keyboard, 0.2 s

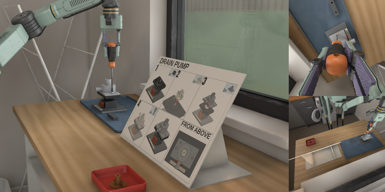R -132 152 1480, 0 100 0, -100 0 3, 31. Base. Camera 403, 0 22 98, 100 0 0

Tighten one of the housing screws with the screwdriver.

> w1 q25 x31
